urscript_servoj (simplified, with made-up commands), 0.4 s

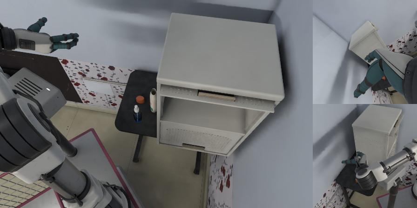R joints -103 8 -7 96 118 -94 16, 438 383 1318, 77 53 -34, 47 -85 -25, 96, tips 15 -12 123, 24 105 124, 6 106 125, -10 39 71. Camera 381 -267 1813, 28 42 -86, 83 -56 0
servoj([-1.7947, 0.1392, -0.1242, 1.6722, 2.0561, -1.6372, 0.2857])
rq_move(0)
set_thumb([0.015, -0.012, 0.123])
set_index([0.024, 0.105, 0.124])
set_middle([0.006, 0.106, 0.125])
set_ring([-0.010, 0.039, 0.071])

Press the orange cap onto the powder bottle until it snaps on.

servoj([-1.7576, 0.1309, -0.1388, 1.7055, 2.0643, -1.5528, 0.3376])
rq_move(51)
set_thumb([0.015, 0.002, 0.124])
set_index([0.024, 0.089, 0.125])
set_middle([0.006, 0.093, 0.125])
set_ring([-0.010, 0.040, 0.066])
